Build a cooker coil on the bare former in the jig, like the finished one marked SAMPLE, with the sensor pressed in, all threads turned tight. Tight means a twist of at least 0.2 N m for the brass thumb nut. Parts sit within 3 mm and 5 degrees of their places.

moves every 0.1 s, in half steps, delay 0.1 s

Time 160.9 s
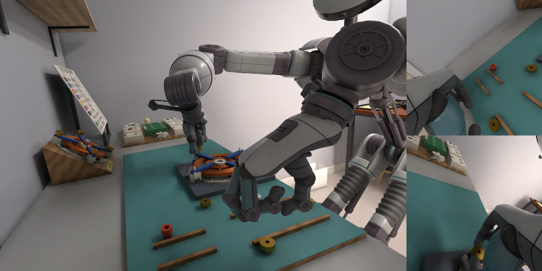C514 R493561438502600503528497596010t524536633i526577636m509555579e515482512 L525557329500600500598500517019t524469633i525414635m509446593e659484299

R500498500
hold
hold
hold
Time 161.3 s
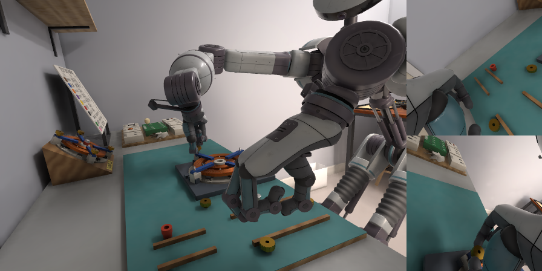C514 R493561438502600503528497596010t524536633i526577636m509555579e515482512 L525557329500600500598500517019t524469633i525414635m509446593e659484299

R500504500i501495498
R498510500500504500500
R498508500500524500500e497502496
R498502500500550500500m500500499e498504500
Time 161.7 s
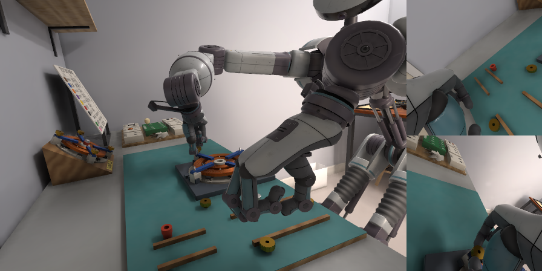C514 R493562438502600503534497594009t524536633i526577636m509555579e514483512 L525557329500600500598500517019t524469633i525414635m509446593e659484299

R500498498500582500500t501505498
R500500498500606498500t501506498i501494497e495528529
R498500498500620498500t501507498i501493497e496522549
R500500498500622498500t501507497i501491496e500516575
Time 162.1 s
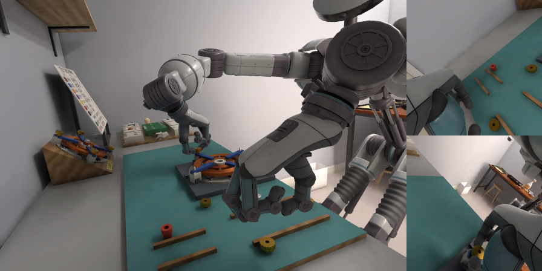C514 R493562438503600501586497550008t524537633i527577636m509555578e514487517 L525557329500600500598500517019t524469633i525414635m509446593e659484299

R500498498498622498500t501508497e502510597 Le500508498
R500498498498622498500i502490495
R498498500498624498500e515502625
R498498498498624498500e526486632 Le500502500
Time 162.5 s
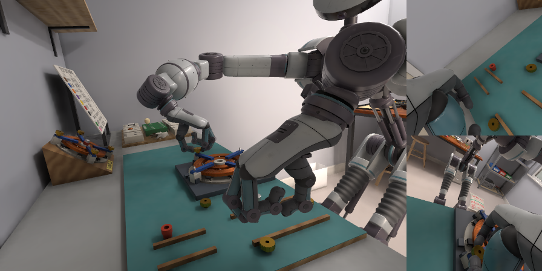C514 R493562438502600499594498466008t524537633i527576635m509555578e516488538 L525557329500600500598500517019t524469633i525414635m509446593e659485299

R498498500496622501500t501509497
R498498500496616501500e537466615 Le500500500
R500498500496602501500
R500498500496588501500e535440563
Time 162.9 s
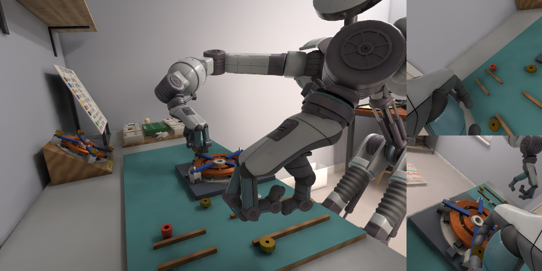C514 R493562437500600499540499408008t524537633i527576635m509555578e522480560 L525556330500600500598500517019t524469633i525414635m509446593e660486299

R498498500494578501500 Le500496500
R498498500494562501500
R500498500496544501500
R500500500498532500500
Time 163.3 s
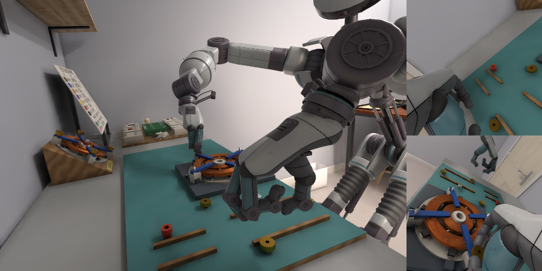C514 R493562437499600497496497400008t524537633i527576635m509555578e527466564 L525557329500600500598500517019t524469633i525414635m509446593e659485299

R498500500500528500500
R498500500500526502500t501508497i501491496e517428467
R500500500500526502500 Le502500500
R498498502500526502500t501506498i501493497e523414445
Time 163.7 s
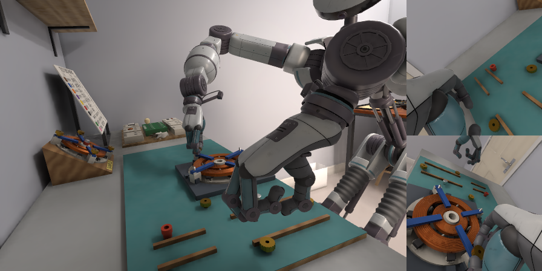C514 R493562437498600497476496403008t524537633i526576635m509555578e531452557 L525557329500600500598500517019t524469633i525414635m509446593e659486299

R498498502500528500500t501503499i501496498e522426450
R498500502502528500500t501504498i501495498e515456467
R500500502502528500500t500505498i501493497e506480487
R500502502500530500500t501507498e498510511
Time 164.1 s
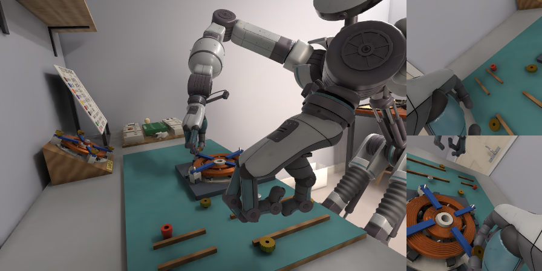C514 R493562437498600498458497409008t525537633i527577635m509555578e533442550 L525557329500600500598500517019t524469633i525414635m509446593e659486299

R500500502500530500500t500507497i501491496e489538532
R498500502500532500500t501508497e483560543
R498500502500532502500t501509497i502490496e482562539
R498500502500532502500e485556529
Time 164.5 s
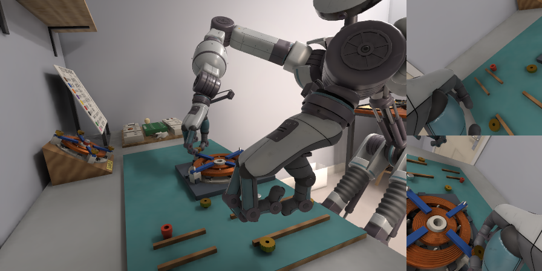C514 R493562437497600499439497421008t525537633i526576635m509555578e531451557 L525557329500600500598500517019t524469633i525414635m509446593e659485299

R500500502500532500500e486554523
R500500500500538500500e484550511
R498500502500562500500t501508497i501491496
R500500502500584502500e477510445
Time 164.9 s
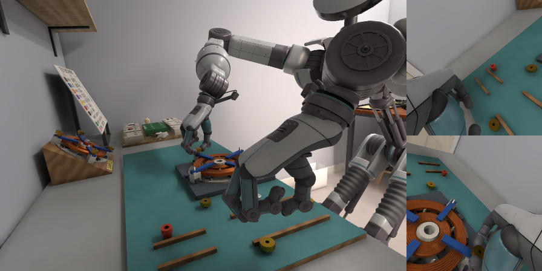C514 R493562438497600499417497444008t525537633i527576635m509555578e527461558 L525557330500600500598500517019t524469633i525414635m509446593e659486299

R500500502502600502500e474492407
R500500500502612502500e474486379
R500500502504620501500e476490366
R500500502504622501500e480502366
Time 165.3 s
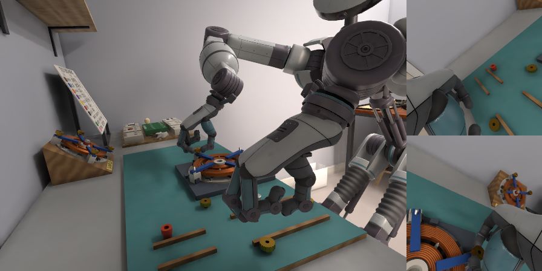C514 R493562438497600500402497519008t525537633i527576635m509555578e522459537 L525557329500600500598500517019t524469633i525414635m509446593e659485299

R502500502504622499500e485510375
R502500502504622499500e492508382
R502498500506606499500e496510403
R502498500506582499500
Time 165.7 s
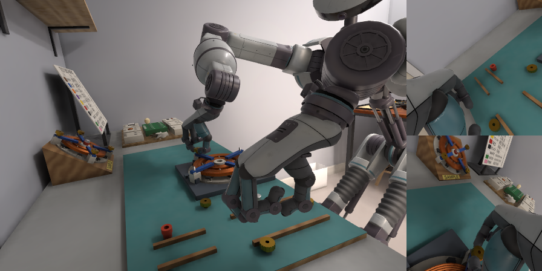C514 R493562438499600503449497586008t525537633i527575635m509555578e519462515 L525557329500600500598500517019t524469633i525414635m509446593e659485299

R502500500504550497500
R502498500502522498500
hold
hold
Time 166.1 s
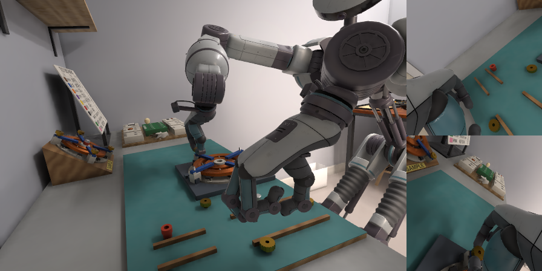C514 R493562438501600504470497595008t524537633i527576635m509555578e519464511 L525557330500600500598500517019t524469633i525414635m509446593e659486299

Rt501510496
Rt501509496
R504496501496494501500t500504498i500496498
R507492503492488501500t500499500i500499500
R507490503492470501500i500501500e505480532
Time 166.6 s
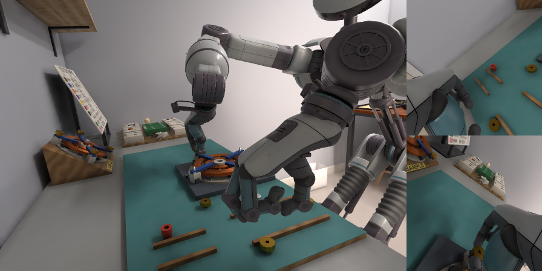C514 R493562438501600502467498595009t525536633i526576635m509555578e519464514 L525557329500600500598500517019t524469633i525414635m509446593e659486299

R505492503496448501500e508474535
R502494502498420500500t499499499i500501499e509472555
R499498504498398500500i500501499e511476577
R496500503498384500500t499496500i500502499e513480603
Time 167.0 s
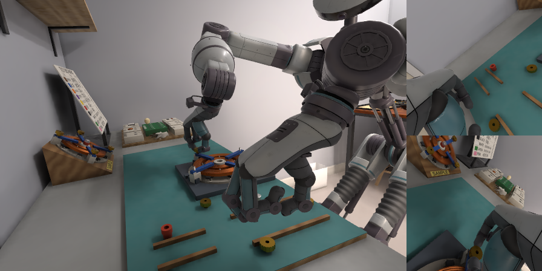C514 R493561438500600501431500572012t525535633i526579636m509555578e521459524 L525557329500600500598500517019t524469633i525414635m509446593e659486299

R498500502498378498500t500497500e516494619
R498500502496380499500e520504633
R498500500496382499500t500501500i500502500m500499506e524512630
R498498500496390501500t500503500m500498509
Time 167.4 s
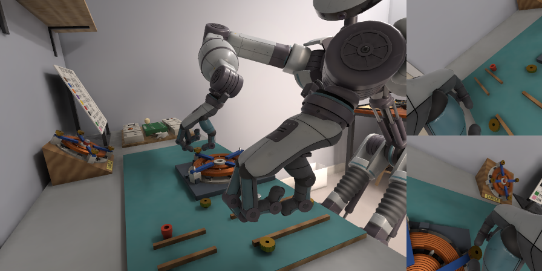C514 R493561439501600502400501496016t524532633i526580635m509555578e525458547 L525557329500600500598500517019t524469633i525414635m509446593e659486299

R500498498494402501500m500498509e524516593
R500500498494412499500m500500508
R500498498496424499500m500501506e519490539
R498498498496438499500e515480520
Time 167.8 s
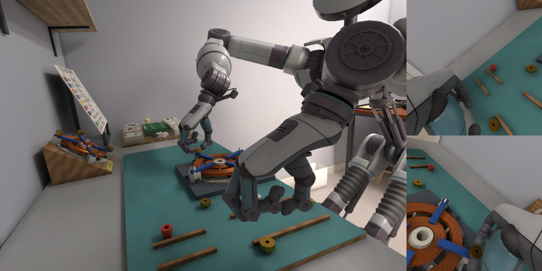C514 R492561438500600501425501434013t524534633i526582635m509553590e529459560 L525557330500600500598500517019t524469633i525414635m509446593e659486299

R500498498496446499500
R500498498498450498500e499522520
R497498496498450498500e491558534
R498500498498448498500e486588539
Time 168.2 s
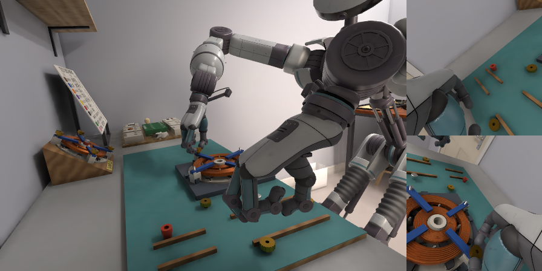C514 R492561438500600501454501411013t524535633i526582635m509554592e529462564 L525557329500600500598500517019t524469633i525414635m509446593e659485299

R498502498498446498500e484608535
R500500498498446498500e484606523
R500500498498446498500
R500498498498442498500
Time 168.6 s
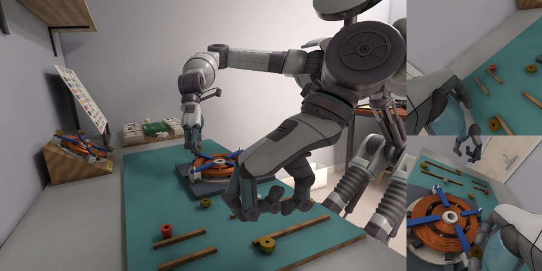C514 R492561438500600501491501400013t524534633i526582635m509554592e526482568 L525557330500600500598500517019t524469633i525414635m509446593e659486299

R500498498498432500500
R501500496500424500500e476544455
R501502496500416498500
R501500494500402498500e467534412
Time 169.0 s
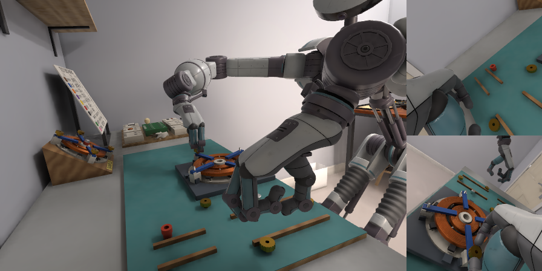C514 R492561438499600500539500408013t524535633i526582635m509554592e521492560 L525557330500600500598500517019t524469633i525414635m509446593e659486299

R501502496500390500500e466526394
R501500496502384500500e470510381
R504502497504382499500
R503500495504380499500e484484377
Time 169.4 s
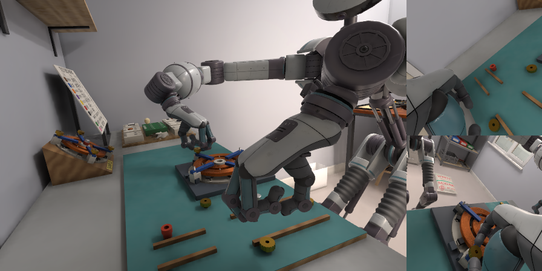C514 R493561437500600499593500462013t524535633i526582635m509554592e515496539 L525557329500600500598500517019t524469633i525414635m509446593e659485299

R504500497502380502500e489472386
R504498499502380502500
R504500501505380503500e498476417
R504502499505380503500e508424426 Le500504500
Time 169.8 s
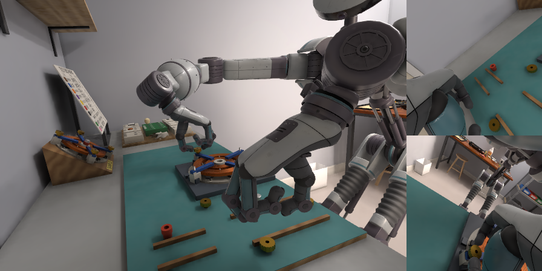C514 R494561437501600498589500545013t524535633i526582635m509554592e513492520 L525557329500600500598500517019t524469633i525414635m509446593e659486299

R502498500503386504500e515398443 Le500496500
R501494504502408502500e514416463
R501498506502436502500 Le502498500
R499500504502468502500
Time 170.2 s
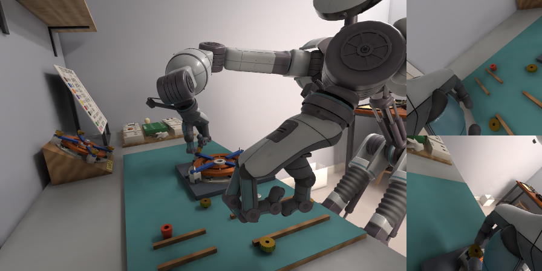C514 R494561437501600499536500593013t524535633i526582635m509554592e516477513 L525557329500600500598500517019t524469633i525414635m509446593e659486299

hold
hold
R500500498500500502500
Rt500502500i500498500
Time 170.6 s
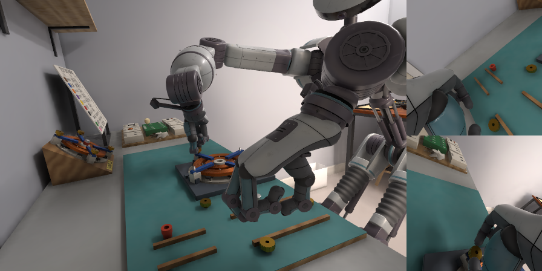C514 R494561438501600500528500596013t524535633i526582635m509554592e516476512 L525557330500600500598500517019t524469633i525414635m509446593e659485299

R500500500t500504500i500496500
R498502500500502500500t500504500i500496500
R498502500500508500500t500501500i500496500
R500502500500518500500t500500499i500498499
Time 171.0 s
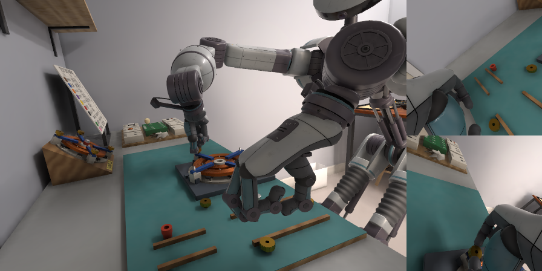C514 R494561438500600500529500596009t524537633i526579635m509554592e516476512 L525557329500600500598500517019t524469633i525414635m509446593e659485299

R500502498500538500500t501504498i501495498m500500497
R497502496500562500500t501508496i501493496m500499496
R497502496500590500500t501508497i501493497e495524517 Le500502500
R495502497500608500500t501508498i501491497m500500496e495522531
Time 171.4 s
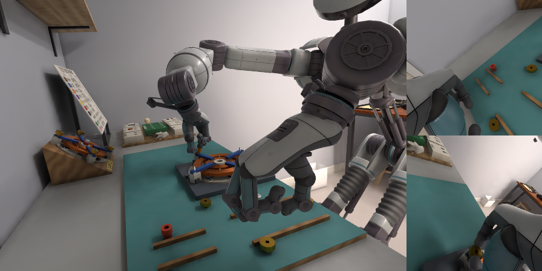C514 R494561437499600500559500581007t524538632i526578634m509554589e515480514 L525557329500600500598500517019t524469633i525414635m509446593e659485299

R495500497500618498500m500500496e495520556
R496500499498620498500m500500496e498514575 Le502500500
R496502501498620498500i502491496m500500496e502510595
R496502501498620500500t501508497m500500496e510500608 Le500498500
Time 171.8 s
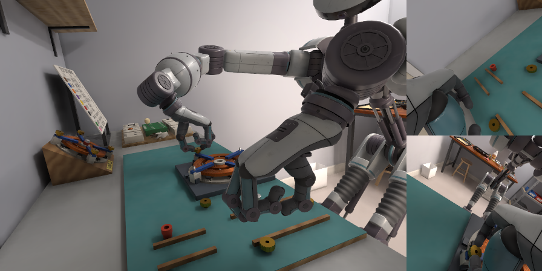C514 R493561437499600501600501509007t524538633i526578635m509554585e515482527 L525557329500600500598500517019t524469633i525414635m509446593e659485299

R496502501498620500500e517490617
R496502503498620498500m500501497e524486620
R496502503496618499500e531472614
R496502503496614501500
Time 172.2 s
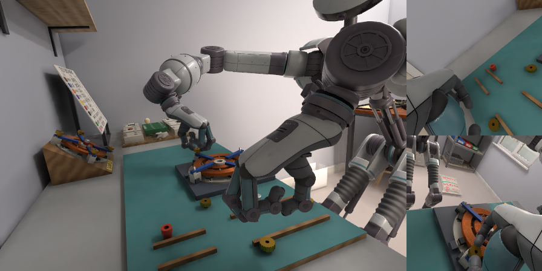C514 R492561437500600502572501431008t524538632i527578635m509554581e520478550 L525557329500600500598500517019t524469633i525414635m509446593e659485299

R499502504496602503500m500501498e537444577
R499502504496590501500e536426547
R500502502496576501500
R500502502498556502500
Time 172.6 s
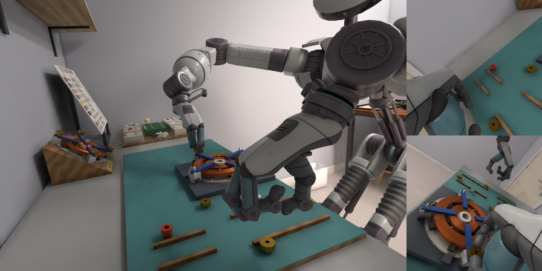C514 R492561437501600501509501400008t524538632i527578635m509556578e527463559 L525557330500600500598500517019t524469633i525414635m509446593e659485299

R500502502498538502500e523424478
R500504502500530502500
R500504500500530500500
R498502502500530500500e521432456
